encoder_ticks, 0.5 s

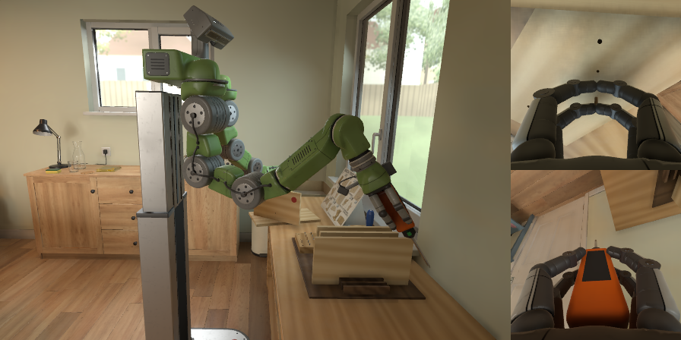R joints 25 -3 66 70 45 -122 -52, 583 -418 1106, 54 -20 -82, 34 94 0, 28, tips 18 -21 144, 18 23 145, -18 27 146, -18 -24 145. L joints 49 18 24 42 29 -98 -49, 410 578 761, 2 4 -100, -87 50 0, 0, tips 19 7 130, 18 -6 130, -18 -6 130, -18 7 130. Torso joints 756. Base. Camera 235 -1094 1362, 0 98 -20, 100 0 1
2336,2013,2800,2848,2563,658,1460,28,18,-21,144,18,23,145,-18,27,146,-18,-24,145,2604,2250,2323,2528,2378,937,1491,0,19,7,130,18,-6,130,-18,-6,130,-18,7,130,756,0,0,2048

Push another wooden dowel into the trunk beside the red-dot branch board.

2336,2011,2802,2850,2563,657,1461,14,18,14,125,22,-27,112,-14,-25,115,-14,25,115,2545,2265,2380,2530,2428,831,1475,15,19,16,130,18,-16,131,-18,-17,130,-18,17,130,756,0,0,2048
